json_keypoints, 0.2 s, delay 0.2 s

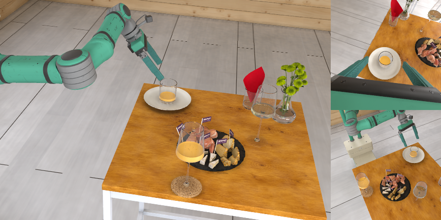R 673 324 154, 58 12 -80, 21 -98 0, 128. Camera 890 -1246 947, -10 84 -53, 99 15 6
{"arm": {"points": [603.3, 308.9, 250.1, 657.6, 396.3, 153.7, 688.6, 251.6, 153.5]}}

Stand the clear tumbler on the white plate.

{"arm": {"points": [602.8, 308.8, 253.0, 657.1, 396.0, 156.5, 687.9, 251.2, 156.5]}}
